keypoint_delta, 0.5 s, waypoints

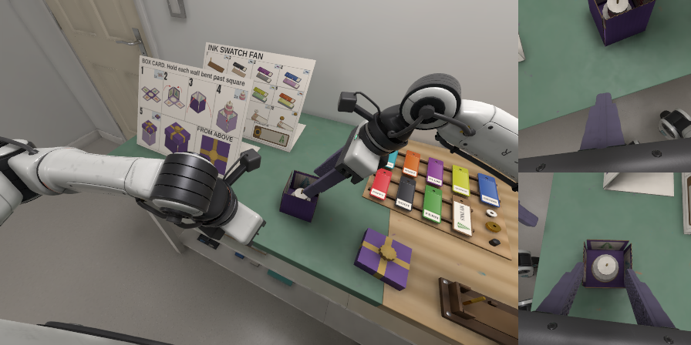R 134 371 317, -39 90 21, 50 1 86, 64. L -24 421 226, 23 93 30, 80 0 -61, 0. Base. Camera 491, 0 73 68, 100 0 0

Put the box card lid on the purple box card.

R540500440492503537572507507 L501500500499500500499500500 B500500500
